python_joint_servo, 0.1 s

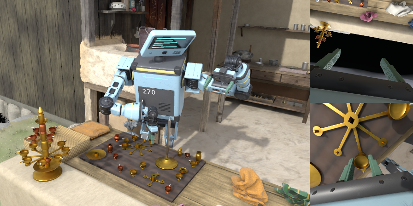R joints 80 9 -101 113 58 -88 -17, 265 24 58, 0 0 -100, -83 -56 0, 37. L joints 70 79 -8 113 95 -79 7, 465 408 535, 74 -34 -57, 42 91 -1, 110. Torso joints 469. Base. Camera 1765 412 900, -91 -23 -34, -26 96 5
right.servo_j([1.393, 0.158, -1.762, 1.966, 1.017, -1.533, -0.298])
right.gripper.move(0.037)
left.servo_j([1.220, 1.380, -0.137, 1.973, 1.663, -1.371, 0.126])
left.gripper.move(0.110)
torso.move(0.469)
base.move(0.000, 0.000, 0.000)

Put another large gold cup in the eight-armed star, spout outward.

right.servo_j([1.387, 0.158, -1.768, 1.958, 1.009, -1.526, -0.302])
right.gripper.move(0.028)
